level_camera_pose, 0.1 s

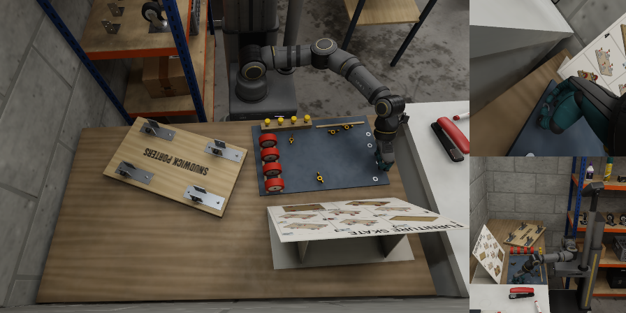R 456 885 393, -1 100 -1, 8 -1 -100, 5, tips 14 26 90, 15 49 91, 5 37 60. Base. Camera 890, -5 90 44, 100 5 0
R614721348499600499508499400005t500500500i500500500m500500500 B500500500

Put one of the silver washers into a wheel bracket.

R614720348499600499508500400000t500503499i500497499m500500498
